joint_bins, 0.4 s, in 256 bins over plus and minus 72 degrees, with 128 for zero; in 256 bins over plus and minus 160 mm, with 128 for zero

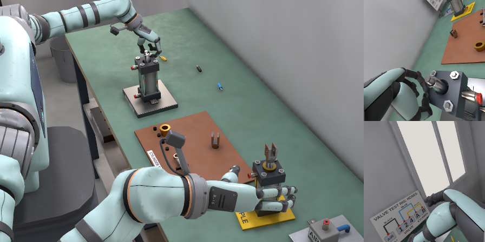R joints -26 77 43 129 70 -52 124, 409 -418 491, 72 57 -39, 63 -77 4, 81, tips 13 -10 103, 18 89 104, 3 90 105. L joints 3 60 8 78 104 -76 -22, 406 540 164, 0 0 -100, -91 42 0, 1, tips 10 -29 90, 21 -47 92, 6 -37 60. Torso joints 426. Base. Camera 161 -938 1066, 18 76 -62, 97 -25 -3

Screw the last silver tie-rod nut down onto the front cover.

128 128 128 128 128 128 128 255 128 128 128 128 128 128 128 128 128 128 128 128 128 128 128 128 16 123 137 131 133 120 131 128 128 128 128 128 128 128
